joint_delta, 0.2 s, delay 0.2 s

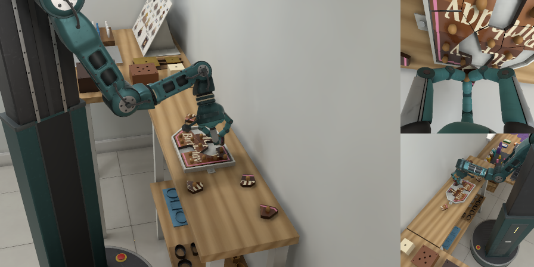R joints -76 17 85 -34 -103 -59, 244 419 63, 8 35 -93, -70 68 19, 8, tips 0 -13 135, 10 6 135, -10 6 135. Torso joints 812. Base. Camera 1023 -498 856, -58 61 -54, 71 70 3

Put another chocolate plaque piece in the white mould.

R404556397441609201492t500504497i493496495m507496495 B500500500
